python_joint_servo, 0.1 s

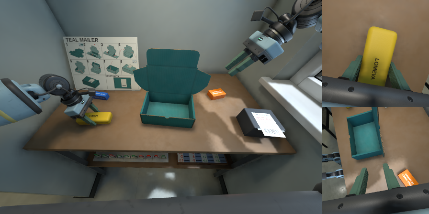R joints 146 54 -106 82 -49 78 -55, 575 -284 245, 8 54 -84, 99 -16 -1, 36. L joints 109 58 -85 94 -84 78 -56, 533 308 22, -1 -25 -97, -100 1 1, 58. Torso joints 358. Base. Head -2 49. Camera 209 -3 456, 66 -3 -75, -4 -100 0
right.servo_j([2.543, 0.948, -1.843, 1.427, -0.855, 1.365, -0.968])
right.gripper.move(0.036)
left.servo_j([1.896, 1.010, -1.478, 1.646, -1.471, 1.358, -0.972])
left.gripper.move(0.058)
torso.move(0.358)
base.move(0.000, 0.000, 0.000)
head.move(-0.039, 0.849)

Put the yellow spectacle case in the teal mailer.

left.servo_j([1.915, 1.014, -1.467, 1.654, -1.460, 1.384, -0.964])
left.gripper.move(0.054)
head.move(-0.038, 0.849)
